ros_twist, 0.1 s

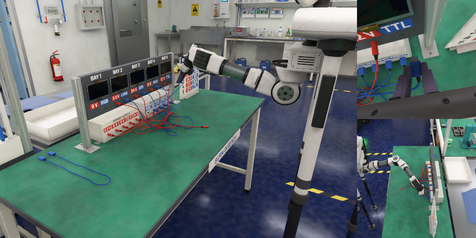R 880 -325 172, 50 -5 -87, -9 -100 1, 19. Base. Camera 165 1074 587, 42 -82 -39, -89 -46 -1

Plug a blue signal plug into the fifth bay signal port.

twist: {linear: {x: 0.056, y: 0.037, z: -0.013}, angular: {x: -0.05, y: -0.02, z: 0.11}}
gripper: {position: 0.010}
cmd_vel: {linear: {x: 0.000, y: 0.000}, angular: {z: 0.00}}
